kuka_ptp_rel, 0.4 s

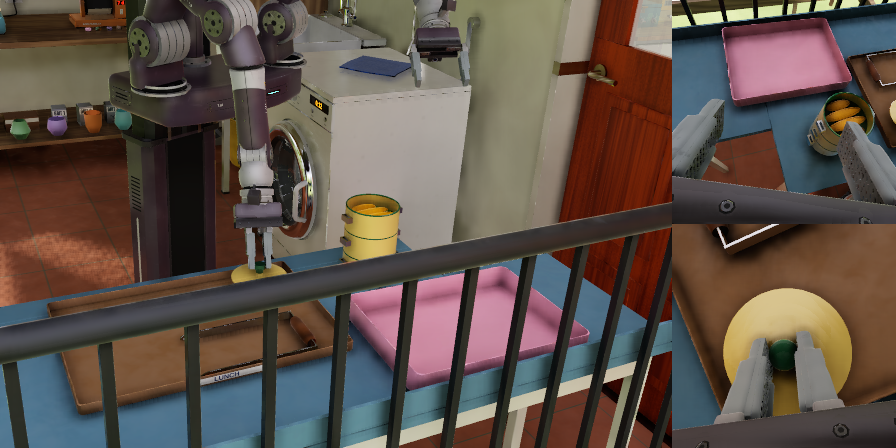R joints -4 22 82 67 -125 22 -16, 420 -231 70, 36 -28 -89, -60 -80 1, 22. L joints 21 20 9 110 76 45 53, 531 206 407, 57 -51 -64, -70 -71 -6, 94. Torso joints 776. Base. Camera 1448 -1246 851, -57 70 -43, 76 65 6

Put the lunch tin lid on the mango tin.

R: PTP_REL {A1 -3.02, A2 -12.46, A3 -13.89, A4 21.01, A5 10.67, A6 -2.69, A7 -12.87}
R: GRIP(0.0)
L: PTP_REL {A1 -0.05, A2 0.13, A3 -0.04, A4 -0.14, A5 -0.06, A6 -0.02, A7 0.12}
